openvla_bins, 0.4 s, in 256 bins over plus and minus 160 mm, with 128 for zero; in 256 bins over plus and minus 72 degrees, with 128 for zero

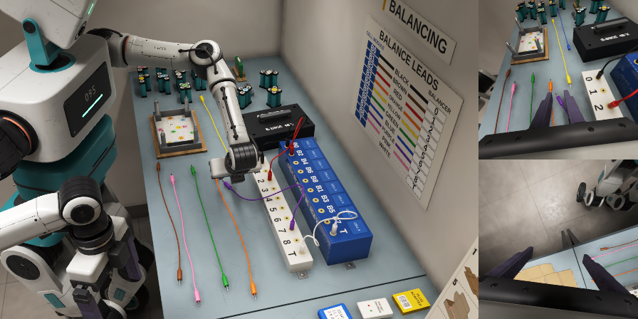R -224 268 924, 8 79 61, 25 -61 76, 128. L -34 42 1424, -17 18 97, 97 -15 19, 29. Base. Camera 982, 0 -78 -63

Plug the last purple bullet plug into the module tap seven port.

128 128 128 128 128 128 255 129 149 144 133 132 131 83 128 128 128
